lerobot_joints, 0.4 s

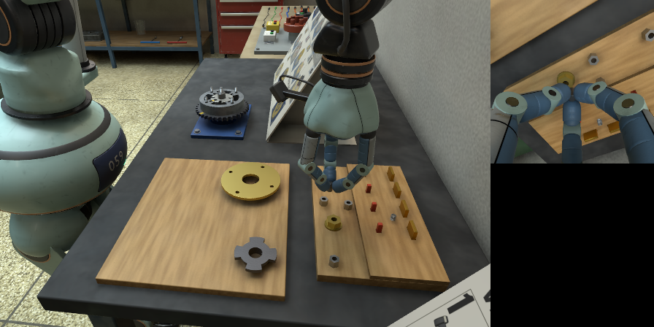R joints 22 35 85 3 52 -54, 513 -210 947, 0 0 -100, 86 51 0, 5, tips 0 -10 146, 9 5 147, -10 5 147. Torso joints 282. Base. Camera 442 -610 1246, -11 82 -57, 99 11 -3
{"j1.pos": 21.8, "j2.pos": 35.3, "j3.pos": 85.5, "j4.pos": 3.4, "j5.pos": 52.3, "j6.pos": -54.3, "grip.pos": 4, "thumb_x.pos": 0.0, "thumb_y.pos": -10.4, "thumb_z.pos": 146.3, "index_x.pos": 8.6, "index_y.pos": 5.3, "index_z.pos": 147.0, "middle_x.pos": -9.8, "middle_y.pos": 5.2, "middle_z.pos": 146.8, "t1.pos": 282.1, "forward.pos": 0.0, "left.pos": 0.0, "turn_left.pos": 0.0}

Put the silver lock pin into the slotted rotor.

{"j1.pos": 13.9, "j2.pos": 22.7, "j3.pos": 107.1, "j4.pos": 2.7, "j5.pos": 43.6, "j6.pos": -50.7, "grip.pos": 0, "thumb_x.pos": 0.0, "thumb_y.pos": -8.9, "thumb_z.pos": 145.9, "index_x.pos": 5.5, "index_y.pos": 3.8, "index_z.pos": 145.7, "middle_x.pos": -6.7, "middle_y.pos": 3.2, "middle_z.pos": 144.7, "t1.pos": 282.0, "forward.pos": -0.2, "left.pos": 0.0, "turn_left.pos": 0.0}
